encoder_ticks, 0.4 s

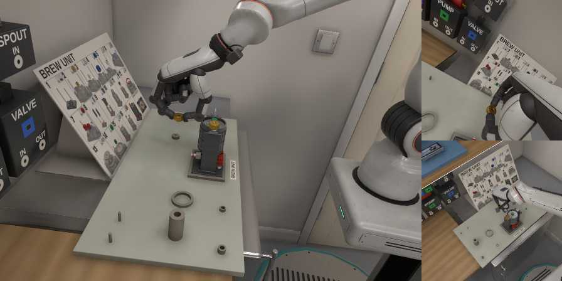R joints -8 4 114 -22 31 13, 637 75 1006, 1 -1 -100, 100 -3 1, 8, tips 25 45 154, 25 84 156, 9 64 89, -15 60 80, -31 59 73. Torso joints 478. Base. Camera 497 716 1342, 7 -86 -51, -98 -15 12
1959,2090,3340,1796,2396,2192,8,25,45,154,25,84,156,9,64,89,-15,60,80,-31,59,73,478,0,0,2048

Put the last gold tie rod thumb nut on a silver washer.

2058,2024,3374,2128,2446,1660,0,25,53,151,26,78,153,9,64,89,-14,60,81,-30,59,73,478,0,0,2048
